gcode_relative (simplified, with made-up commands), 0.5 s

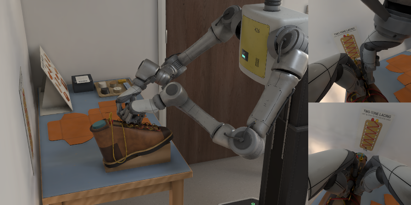R 655 -33 189, 3 36 -93, 100 0 3, 0, tips 18 43 123, 19 57 124, 7 48 69, -11 45 62. L 654 -12 191, 34 -32 -88, -93 -3 -35, 4, tips 17 -36 122, 19 -65 124, 7 -47 78, -11 -44 72. Base. Camera 941 1406 935, -24 -88 -41, -96 27 -2

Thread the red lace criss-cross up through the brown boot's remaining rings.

T1 G91 G1 X-0.5 Y-20.8 Z2.9 A-2.5 B-1.2 C-0.5 S0.0
T1 M100 (middle) 0.0 -0.2 1.0
T1 M100 (ring) 0.0 0.4 1.0
T2 G91 G1 X-25.5 Y56.0 Z34.1 A-3.8 B8.5 C-2.0 S4.0
T2 M100 (middle) -0.3 0.3 2.5
